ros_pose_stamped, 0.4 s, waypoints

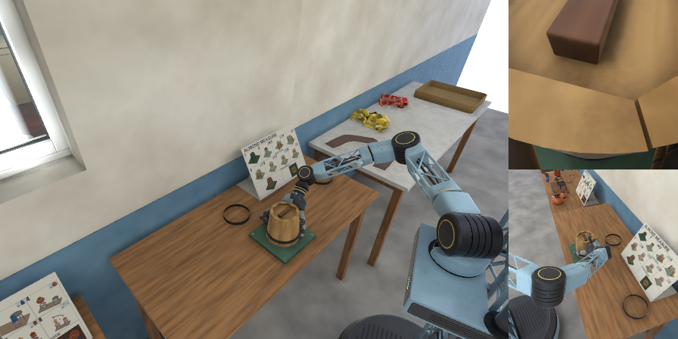R 691 -53 57, 2 82 -57, 100 -4 -2, 150, tips 0 -88 175, 30 109 169, 0 86 178, -30 108 169. Base. Camera 339 910 1130, 38 -71 -59, -88 -48 2
pose: {position: {x: 0.6906, y: -0.0529, z: 0.0569}, orientation: {x: -0.643, y: -0.608, z: -0.330, w: 0.329}}
gripper: {position: 0.1499}
thumb: {thumb_x: 0.0000, thumb_y: -0.0875, thumb_z: 0.1752}
index: {index_x: 0.0303, index_y: 0.1090, index_z: 0.1687}
middle: {middle_x: 0.0000, middle_y: 0.0857, middle_z: 0.1783}
ring: {ring_x: -0.0303, ring_y: 0.1084, ring_z: 0.1687}
base: {forward: 0.0000, left: 0.0000, turn_left: 0.000}

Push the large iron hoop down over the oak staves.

pose: {position: {x: 0.6898, y: -0.0523, z: 0.0536}, orientation: {x: -0.644, y: -0.608, z: -0.327, w: 0.329}}
gripper: {position: 0.1348}
thumb: {thumb_x: 0.0000, thumb_y: -0.0842, thumb_z: 0.1764}
index: {index_x: 0.0303, index_y: 0.1096, index_z: 0.1680}
middle: {middle_x: 0.0000, middle_y: 0.0784, middle_z: 0.1805}
ring: {ring_x: -0.0303, ring_y: 0.1095, ring_z: 0.1684}
